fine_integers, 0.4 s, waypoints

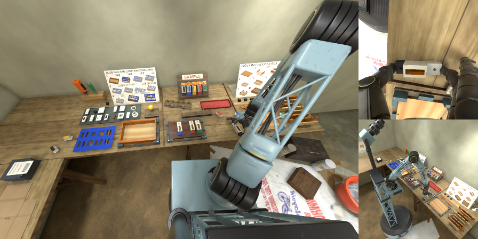R 470 -289 22, 1 0 -100, 97 24 1, 109, tips 0 -67 176, 30 107 171, 0 65 178, -30 105 171. Base. Head -2 56. Camera 11 200 858, 56 -2 -83, -4 -100 0
47001,-28872,2234,19270,24728,53,10898,0,-6685,17595,3034,10746,17054,0,6543,17790,-3034,10516,17111,0,0,0,-392,9786

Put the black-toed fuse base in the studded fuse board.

47066,-28129,6944,19288,24756,1,9400,0,-3566,17412,3034,10278,17343,0,1920,17298,-3034,9716,17511,0,-1,0,-392,9786
